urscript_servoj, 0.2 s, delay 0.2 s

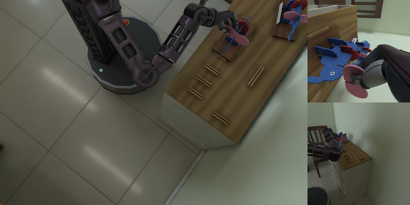R joints 61 34 -64 121 35 -68 -18, 525 -7 983, 73 -15 -67, 17 98 -3, 2, tips 12 30 105, 18 43 106, 3 46 105, -11 42 103, -23 42 92. Torso joints 645. Base. Camera 450 -574 1948, -7 19 -98, 91 41 1
servoj([1.0696, 0.5984, -1.1120, 2.1160, 0.6120, -1.1812, -0.3124])
rq_move(249)
set_thumb([0.012, 0.030, 0.105])
set_index([0.018, 0.043, 0.106])
set_middle([0.003, 0.046, 0.105])
set_ring([-0.011, 0.042, 0.103])
set_little([-0.023, 0.042, 0.092])
set_torso([0.645])
set_base([0.000, 0.000, 0.0000])

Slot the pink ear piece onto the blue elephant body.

servoj([1.0697, 0.5040, -1.1385, 2.0509, 0.5630, -1.1906, -0.3009])
rq_move(255)
set_thumb([0.013, 0.035, 0.104])
set_index([0.018, 0.043, 0.105])
set_middle([0.003, 0.045, 0.105])
set_ring([-0.010, 0.041, 0.102])
set_little([-0.023, 0.042, 0.091])
set_base([0.000, 0.000, 0.0002])
